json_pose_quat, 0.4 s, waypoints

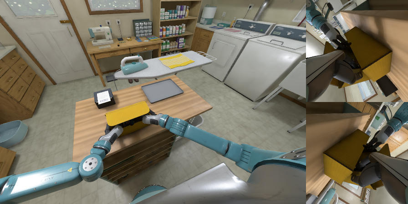R 499 -115 100, 98 -2 -21, 3 100 3, 2, tips 15 38 123, 22 55 125, 4 55 123. L 481 78 101, 96 21 -21, -22 97 -3, 0, tips 16 -41 123, 20 -55 124, 4 -54 124. Base. Head -20 46. Camera 129 -27 557, 65 -24 -72, -34 -94 0
{"right": {"position": [0.499, -0.115, 0.100], "rotation": [0.627, 0.018, 0.778, 0.002], "gripper": 0.002, "thumb": [0.015, 0.038, 0.123], "index": [0.022, 0.055, 0.125], "middle": [0.004, 0.055, 0.123]}, "left": {"position": [0.481, 0.078, 0.101], "rotation": [0.627, -0.095, 0.771, 0.060], "gripper": 0.000, "thumb": [0.016, -0.041, 0.123], "index": [0.020, -0.055, 0.124], "middle": [0.004, -0.054, 0.124]}, "base": [0.000, 0.000, 0.000], "head": [-0.349, 0.803]}

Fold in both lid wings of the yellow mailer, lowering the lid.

{"right": {"position": [0.485, -0.123, 0.102], "rotation": [0.627, 0.018, 0.779, 0.002], "gripper": 0.020, "thumb": [0.015, 0.027, 0.123], "index": [0.021, 0.065, 0.125], "middle": [0.004, 0.064, 0.124]}, "left": {"position": [0.481, 0.078, 0.100], "rotation": [0.626, -0.095, 0.772, 0.061], "thumb": [0.017, -0.051, 0.119], "index": [0.020, -0.048, 0.122], "middle": [0.004, -0.053, 0.123]}}
